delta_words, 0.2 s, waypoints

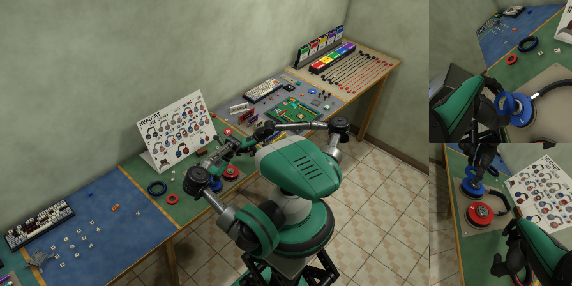R 161 1366 1307, 0 100 0, -100 0 5, 28, tips 16 17 107, 16 77 108, 7 44 74, -10 40 66, -21 39 60. L -6 1342 1132, -2 100 1, 75 1 66, 51, tips 15 -13 124, 24 -79 125, 6 -79 125, -10 -43 56, -22 -42 51. Base. Camera 1426, 0 70 72, 100 0 0

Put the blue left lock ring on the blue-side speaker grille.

R left 1 open 1t500500500i500500500m500500500r500501499l500500500 L down 15 away 10 tipaway 0 close 15t501487499i500507499m500506499r500501500l500500500 B500500500
